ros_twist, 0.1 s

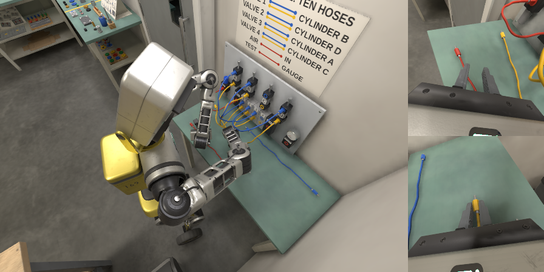R 424 -68 24, 16 -77 -61, -98 -20 0, 14. L 283 226 69, 26 74 -62, 94 -33 0, 30. Base. Camera 110 -379 986, 16 51 -84, 93 -37 -5

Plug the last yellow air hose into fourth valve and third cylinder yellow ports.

right_twist: {linear: {x: -0.050, y: -0.085, z: 0.093}, angular: {x: 0.00, y: 0.00, z: 0.00}}
right_gripper: {position: 0.000}
left_twist: {linear: {x: -0.018, y: -0.032, z: -0.001}, angular: {x: -0.08, y: -0.05, z: -0.08}}
left_gripper: {position: 0.030}
cmd_vel: {linear: {x: 0.000, y: 0.000}, angular: {z: 0.00}}
